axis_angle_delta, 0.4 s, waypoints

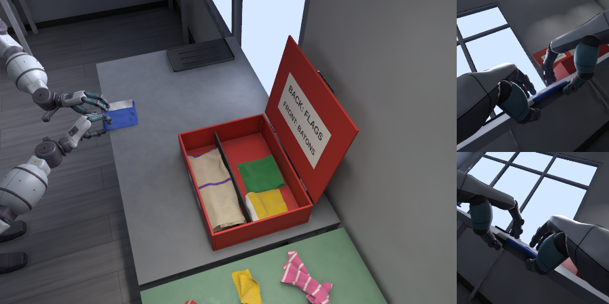R 721 -49 11, 74 33 -58, 54 22 81, 35, tips 22 31 153, 30 86 154, 6 87 155. L 726 43 8, 75 -31 -59, -54 22 -81, 39, tips 21 -28 153, 30 -88 154, 6 -88 154. Base. Camera 854 -1294 1254, 20 59 -78, 95 -32 0

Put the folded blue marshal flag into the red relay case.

right position: 0.3 -0.3 0.6; rotation: 0.27 -0.93 -0.24 6.3; gripper: 3.2; thumb: 0.0 -0.1 0.1; index: 0.0 -0.1 0.0; middle: 0.0 0.0 0.0
left position: 0.3 0.1 0.8; rotation: -0.32 -0.93 0.16 6.1; gripper: 2.9; thumb: 0.0 -0.6 0.0; index: 0.0 0.4 0.0; middle: 0.0 0.5 0.0
base: 0.0 -0.1 0.0
